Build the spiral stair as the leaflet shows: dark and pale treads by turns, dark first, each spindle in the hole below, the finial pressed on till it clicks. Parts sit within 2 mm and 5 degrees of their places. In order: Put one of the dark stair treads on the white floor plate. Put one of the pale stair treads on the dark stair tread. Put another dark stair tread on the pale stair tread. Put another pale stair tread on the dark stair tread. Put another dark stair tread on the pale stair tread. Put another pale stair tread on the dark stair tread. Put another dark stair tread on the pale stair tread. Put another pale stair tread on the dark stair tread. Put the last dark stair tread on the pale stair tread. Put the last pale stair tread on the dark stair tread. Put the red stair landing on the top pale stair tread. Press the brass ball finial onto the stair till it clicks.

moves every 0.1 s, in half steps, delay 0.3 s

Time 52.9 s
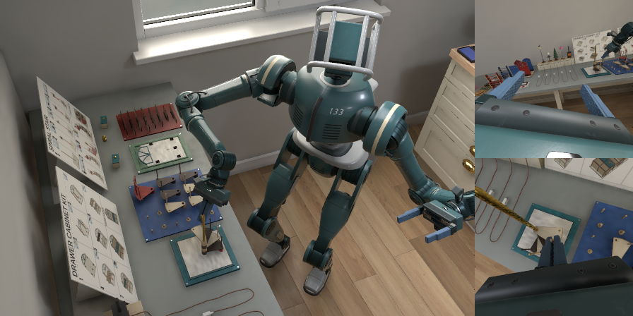C547 R481828487468581451417502556003e466787582 L633785454409507460466541585110e677834529

hold
hold
hold
R502492504
R508480511
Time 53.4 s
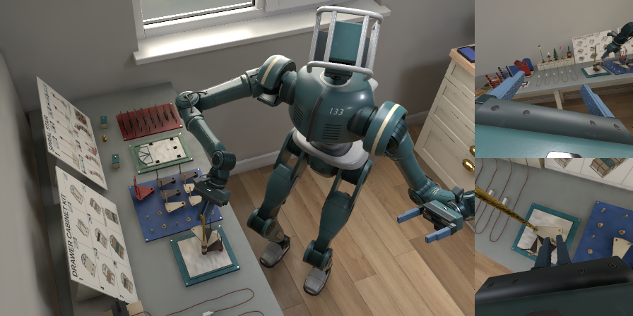C547 R481828487468581451417502556015e466787582 L633785454409507460466541585110e677834529

R515460524e494474510
R525436539502498499500
R513438556502496499500
R485466575502494499500
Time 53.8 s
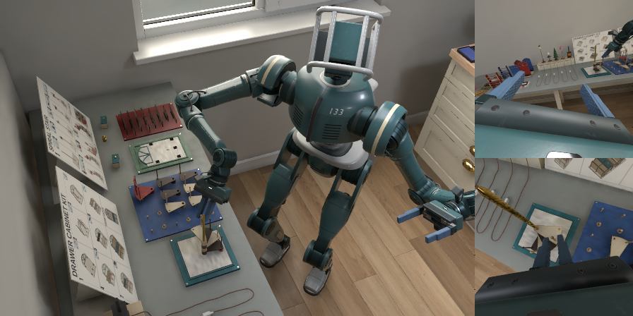C547 R484822490468581451417501556015e466784583 L633785454409507460466541585110e677834529

R459492587502494499500
R446508591504494500500
R442514591504494500500
R444516592504494498500
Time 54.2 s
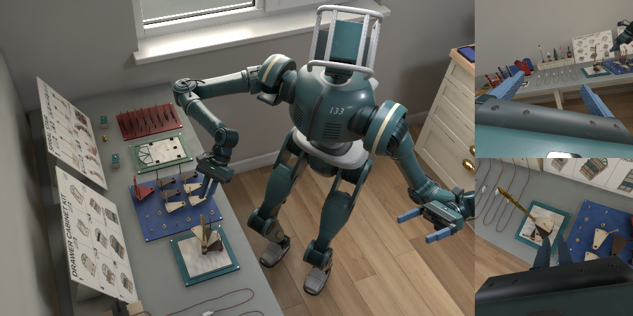C547 R480816507471582450415501552015e462780597 L633785454409507460466541585110e677834530

R451516596504496498500
R457514599502496499500
R465512602502494499500
R474514606504494498500
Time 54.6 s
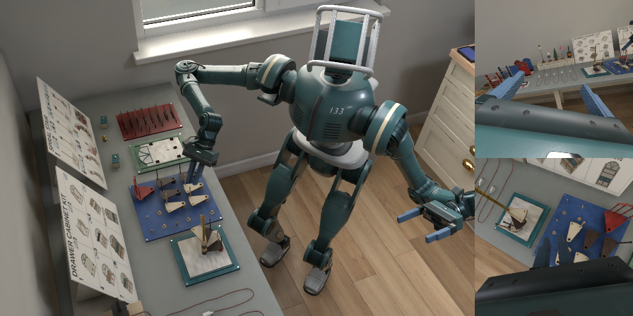C547 R470819524473583451413501550015e464777623 L633785454409507460466541585110e677834530

R480514605504494500500
R481516602504494500500
R481526593502494499500e567470585
R483544576502496499500e554478560
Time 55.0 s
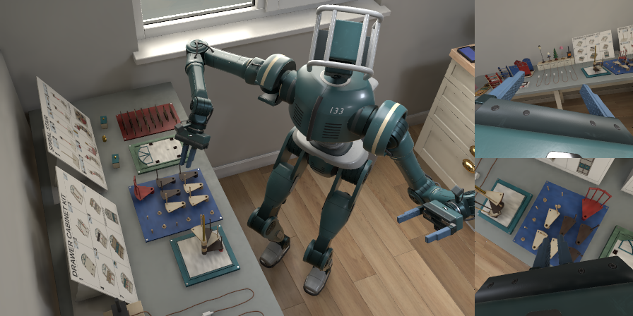C547 R464821546475584452411500546015e474770647 L633785454409507460466541585110e677834530

R488550551502496499500
R493548522
R496532502
R499514498
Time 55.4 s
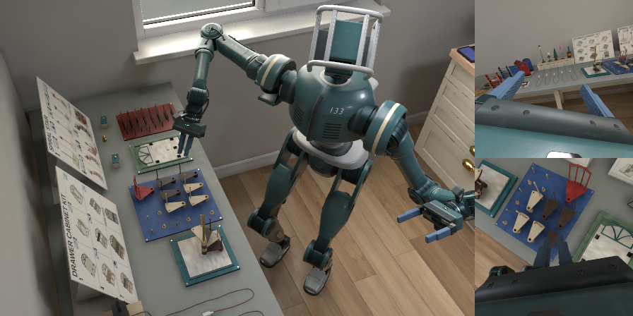C547 R460830563478585452409500542015e485765660 L633785454409507460466541585110e677834529

hold
R500500500
hold
R498506496
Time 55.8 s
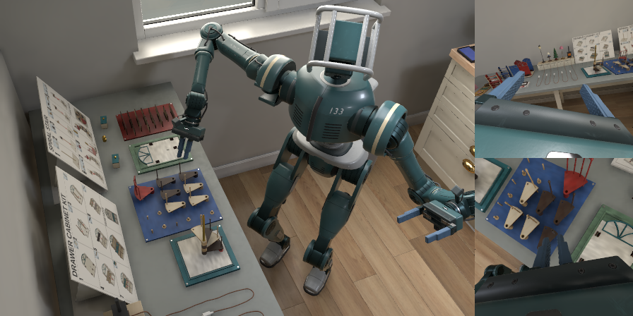C547 R460833562478585452409500542015e484765660 L633785454409507460466541585110e677834529

R496514493
R494524485
R492534480
R492536480
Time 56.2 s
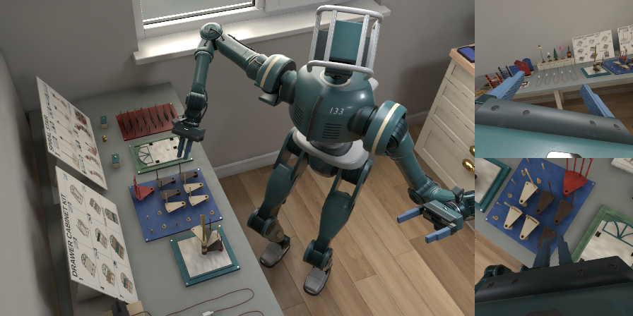C547 R459835561478585452409500542015e483765659 L633785454409507460466541585110e677834529

R493530483
R496518488
R500508496
hold
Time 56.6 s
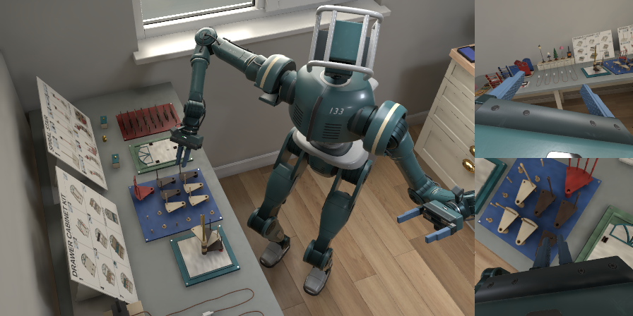C547 R458842558478585452409500542015e479768654 L633785454409507460466541585110e677834529

hold
R500500500500500500485
hold
hold
hold
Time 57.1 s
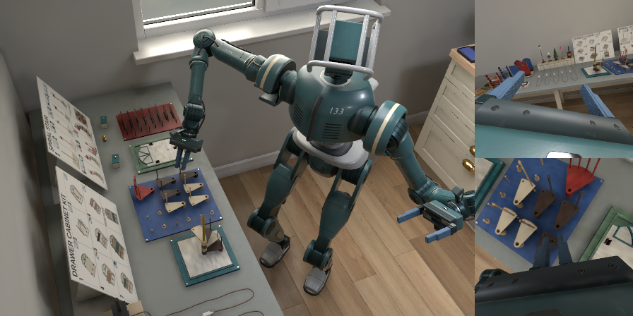C547 R458843557478585452409500542015e478769653 L633785454409507460466541585110e677834529

hold
hold
hold
hold
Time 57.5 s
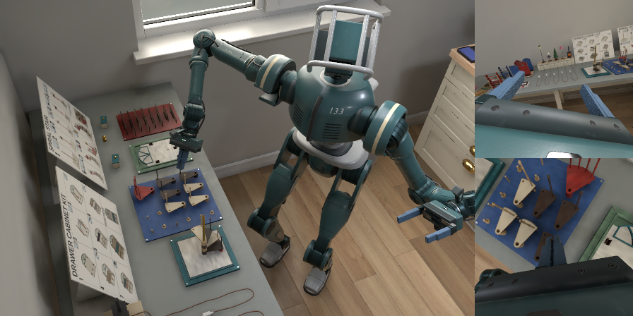C547 R458843557478585452409500542002e478769653 L633785454409507460466541585110e677834529

R500494500
R500482500
R500466500
R500450500
R499428498
R498406496500504500500
R501402481500506500500
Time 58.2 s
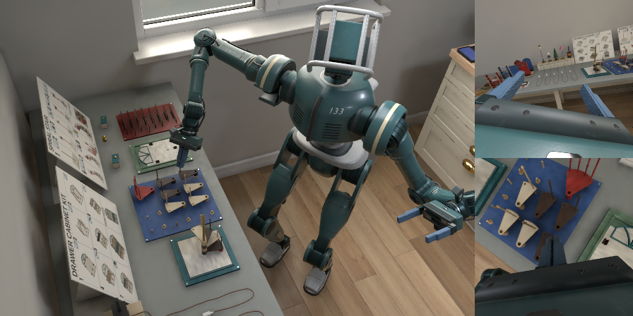C547 R458838557478585452409500542002e480767655 L633785454409507460466541585110e677834529

R507414453500508500500
R510428425500508500500
R512440410500510500500
R514446405500510500500
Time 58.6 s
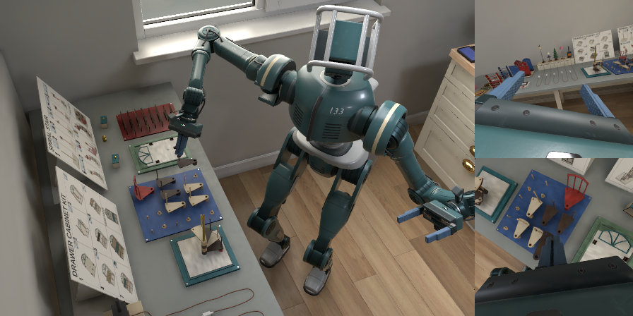C547 R458819554476585453411500545003e478768653 L633785454409507460466541585110e677834529

R515446404500510500500e445510382
R515446404500508500500
R515446404500508500500
R515450404500510500500
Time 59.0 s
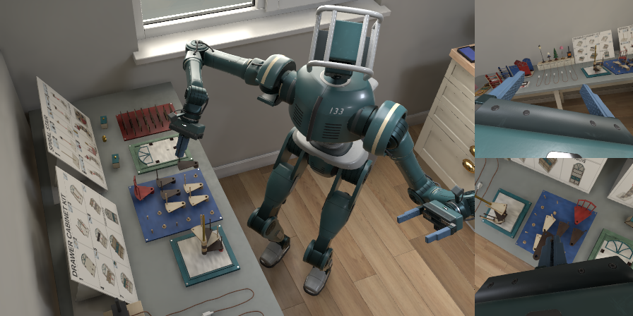C547 R461806536473585455414500551003e466773631 L633785454409507460466541585110e677834529

R514450402498510501500
R514454402498510501500
R515462400498508501500
R516472397500508500500
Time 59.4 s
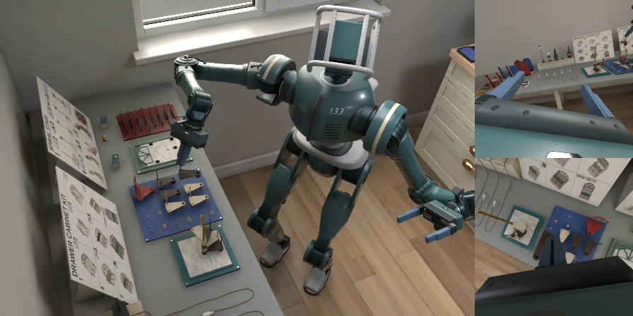C547 R464794515470585457418500557003e461771605 L633785454409507460466541585110e677834529

R516482397500510500500
R513490412498508501500
R509498439
R505500466
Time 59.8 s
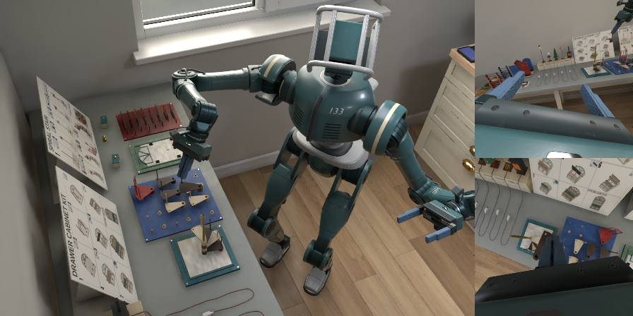C547 R467787494468585459422500562003e465767581 L633785454409507460466541585110e677834529

R502500486
hold
hold
hold
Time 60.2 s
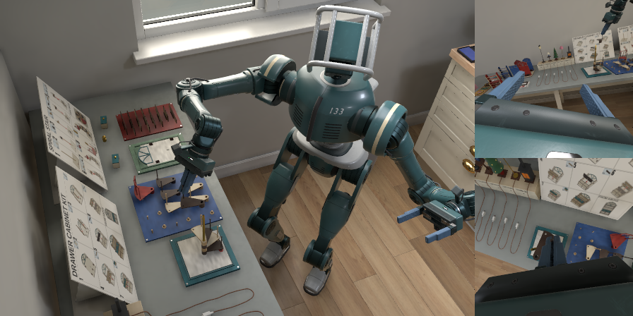C547 R469786482466585460423500564003e469766572 L633785454409507460466541585110e677834529

hold
R503502492500500500507
R504502482
R506502477
R506502477498500501507
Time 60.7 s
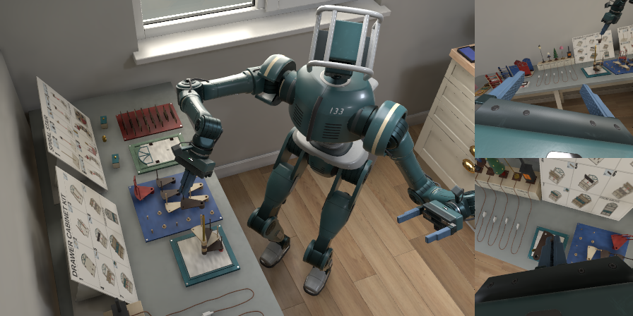C547 R469786482466585459423500564003e469766572 L633785454409507460466541585110e677834529

R504504482
R502508487
R501512493
R501518497
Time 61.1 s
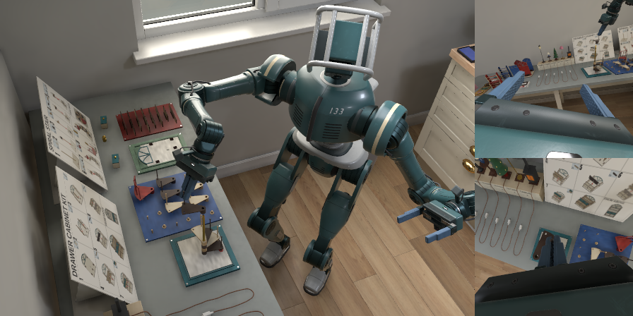C547 R470787477466585459423500564003e471766568 L633785454409507460466541585110e677834529

R501524502
R501530506
R505532513
R509530522
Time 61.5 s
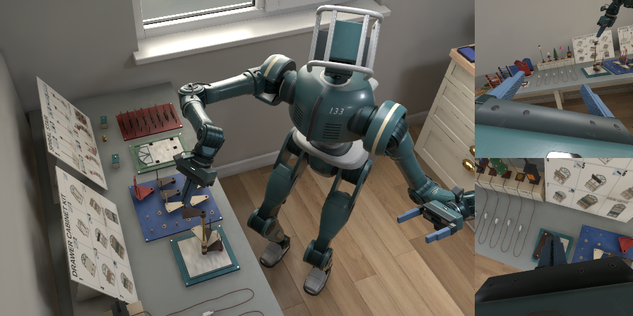C547 R471790476466584459423500564003e471767568 L633785454409507460466541585110e677834529

R512528528
R516528526502500499507
R517536520
R515548517
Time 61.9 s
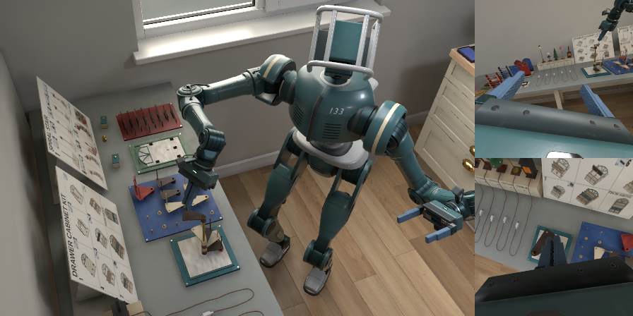C547 R472797480466584458423501564003e469771572 L633785454409507460466541585110e677834529

R509564509
R504574503e498528510
R500570500e499524507
R500556500
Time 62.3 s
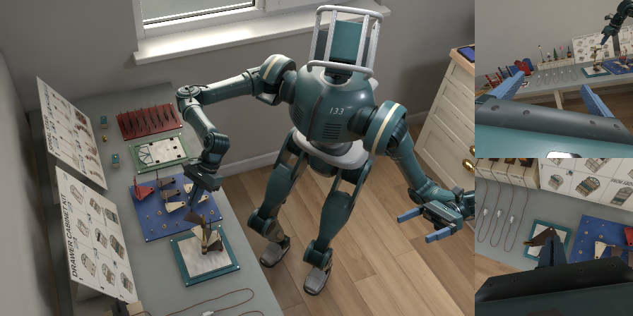C547 R475807484466585459423500564003e467776575 L633785454409507460466541585110e677834529

R500542500
R500530500
R500518500
hold
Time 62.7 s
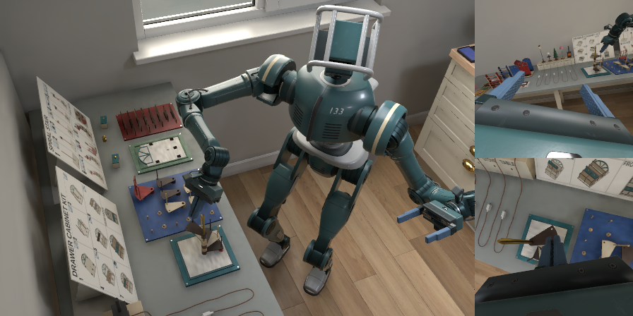C547 R475819484466585459423500564003e467781576 L633785454409507460466541585110e677834529

hold
R500500500
R500502500502500499500
R500506500
R500508500
R500508500499500498500
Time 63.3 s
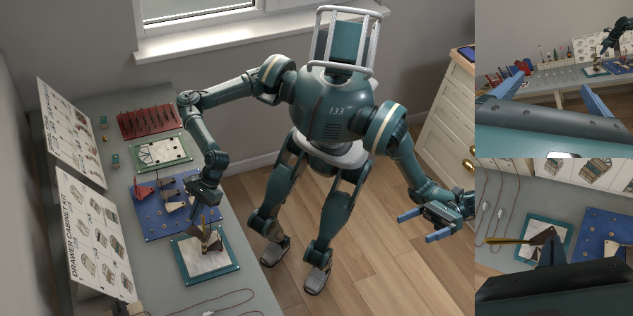C547 R475822484466585459423500564003e468782576 L633785454409507460466541585110e677834529

R498506501496500497500
hold
R499504498499498498500
R499502498
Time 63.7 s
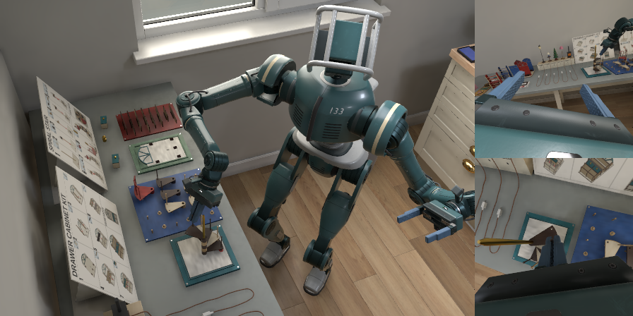C547 R475823484467585459423502564003e467782577 L633785454409507460466541585110e677834529

R499502498500498500500
hold
hold
R502502499500500500512
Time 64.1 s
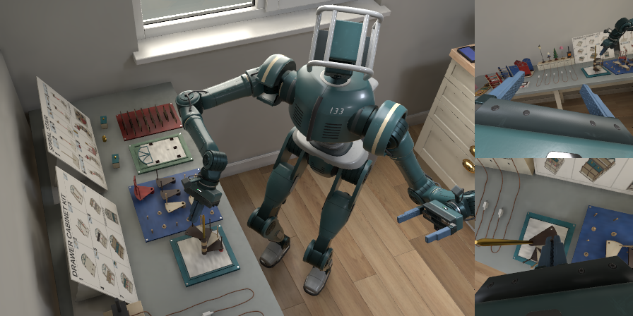C547 R475823484468585458422502563003e467783577 L633785454409507460466541585110e677834529

hold
hold
hold
R499496503
R504486507
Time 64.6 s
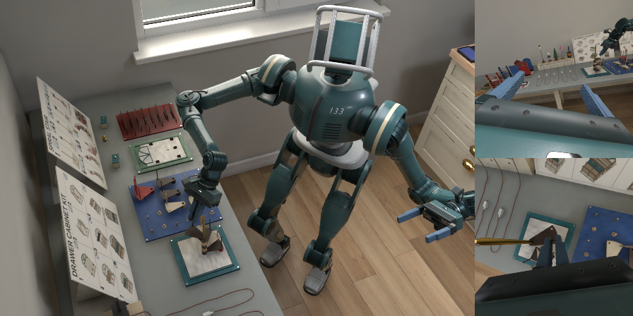C547 R475824484468585458422502563015e467783577 L633785454409507460466541585110e677834529

R509472513
R519448524500494500500
R524434537500488500500
R516450561500484500500
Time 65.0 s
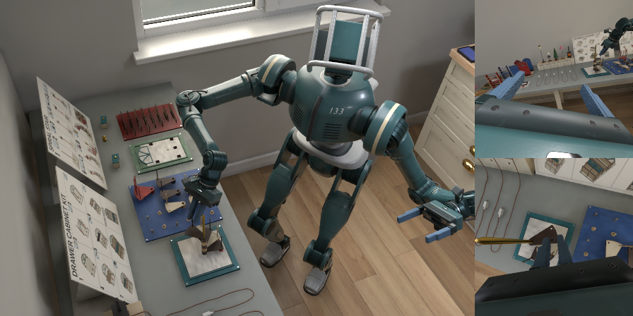C547 R476821485468585458422502563015e467782578 L633785454409507460466541585110e677834529

R502482582503482501500
R488510594503480501500
R481526598500480500500
R479532599500480500500
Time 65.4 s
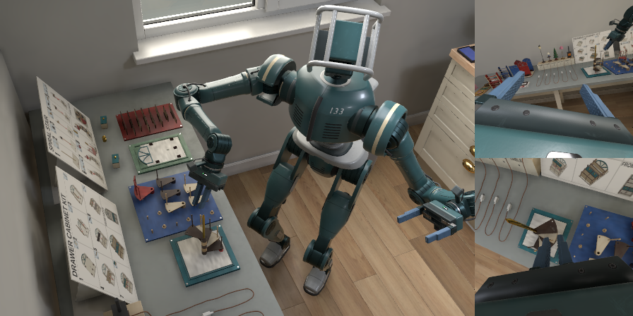C547 R479811497472585455416502555015e463778589 L633785454409507460466541585110e677834529

R479530599501478502500
R479532594503480501500
R481538589502480499500
R483550572500482500500
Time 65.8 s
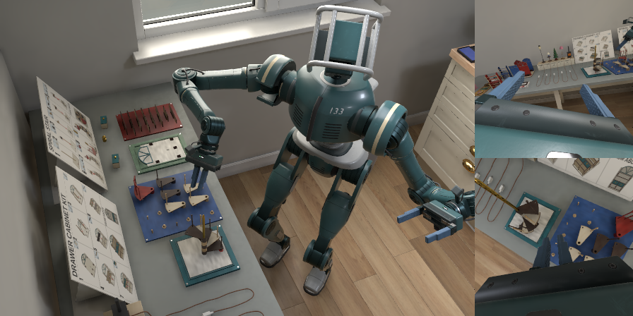C547 R475816515478585451410501543015e462778616 L633785454409507460466541585110e677834529

R487558554501484502500
R491554527501488502500
R497540506
R499522498
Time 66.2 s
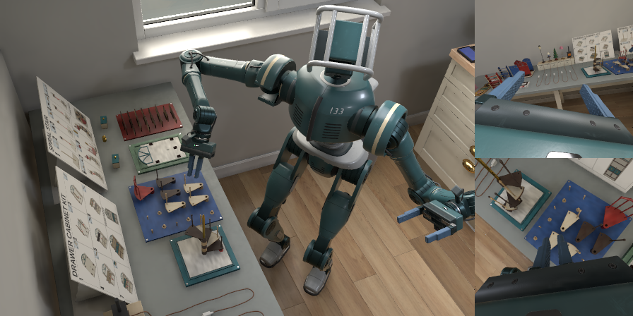C547 R472825533484585449405500530015e468776636 L633785454409507460466541585110e677834529

hold
hold
hold
R497510495
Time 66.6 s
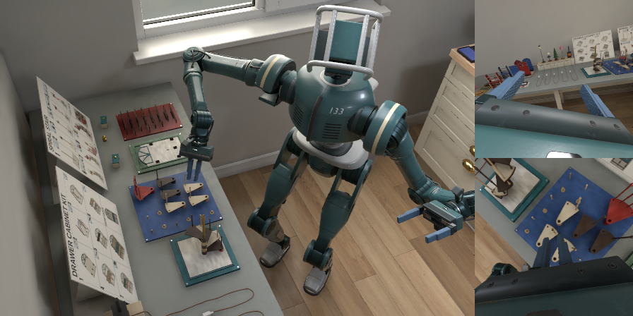C547 R471832534486585449403500526015e468776636 L633785454409507460466541585110e677834529

R495522487
R494536480
R494540476
R495536478e491508473
R496528484e493506479
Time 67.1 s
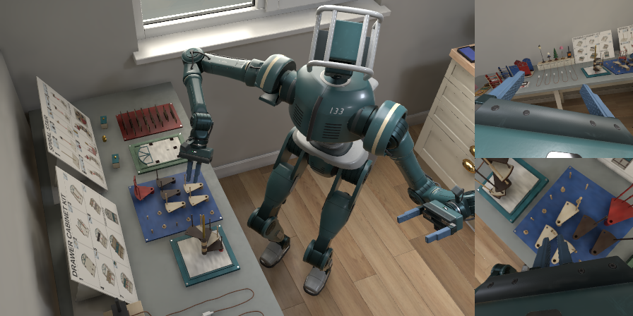C547 R470837532486585449403500526015e467778633 L633785454409507460466541585110e677834529

R497514490500500500500
hold
hold
R500500500500500500485
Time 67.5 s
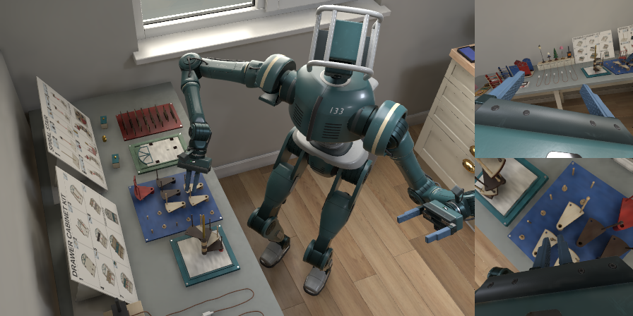C547 R469842528486585449403500526015e466780629 L633785454409507460466541585110e677834529

hold
hold
hold
hold
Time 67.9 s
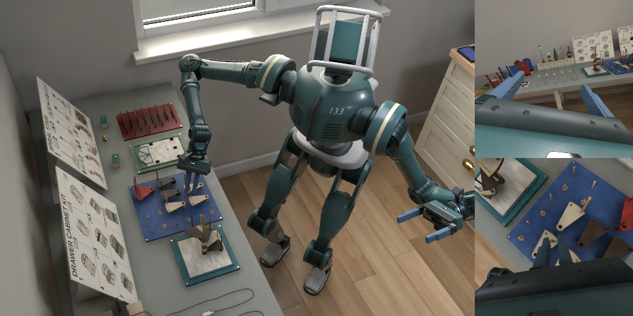C547 R469843528486585449403500526003e466780629 L633785454409507460466541585110e677834529

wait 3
R500498500
R500490500
R500476500
R500458500
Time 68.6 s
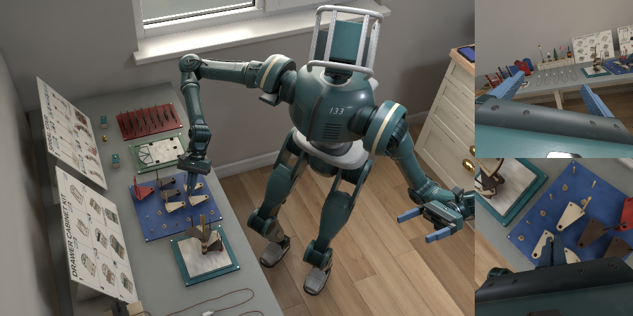C547 R469842528486585449403500526003e466780629 L633785454409507460466541585110e677834529

R500442500
R497422499500502500500
R497404495500506500500
R500400478500512500500
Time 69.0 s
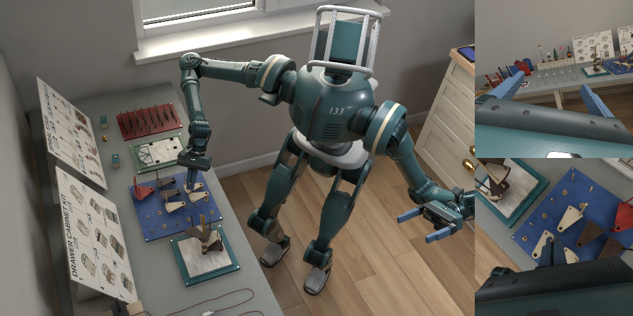C547 R469834528486585449403500526003e466778630 L633785454409507460466541585110e677834529

R499408455500516500500
R500418435500516500500
R501424425500516500500e481484404
R502426422500518500500
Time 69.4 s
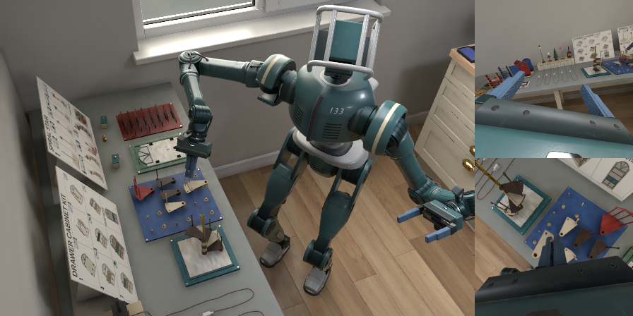C547 R469814524482585450406500534003e464776624 L633785454409507460466541585110e677834529

R500428421500518500500
R500432419500516500500
R501434416499516503500
R502446413499516503500
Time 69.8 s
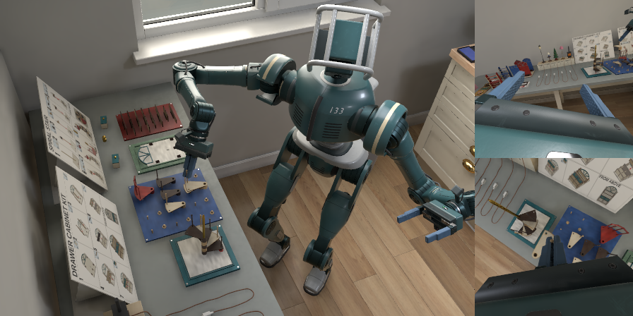C547 R469797506476585454411500546003e461772603 L633785454409507460466541585110e677834530

R502462413498516501500
R502480431498512501500
R501494454
R500500478
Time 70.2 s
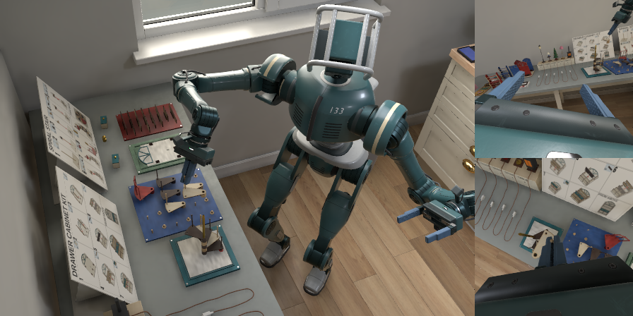C547 R470786488470585457417500556003e465766581 L633785454409507460466541585110e677834530

R499502494500500500500
hold
hold
R501502488500500500507
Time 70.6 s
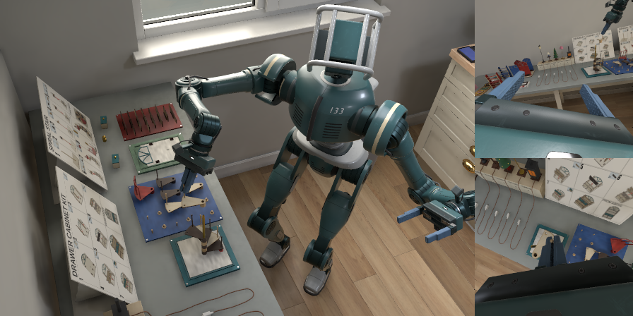C547 R470786483469585457418500557003e467765575 L633785454409507460466541585110e677834530

R502502478
R504502473
R502502474500500500507
R502504478
R502508483
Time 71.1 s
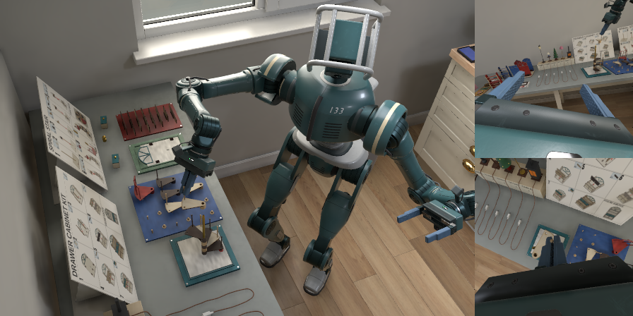C547 R470786480469585457418499557003e469765572 L633785454409507460466541585110e677834530

R500514491
R499520498
R500526500
R501532502
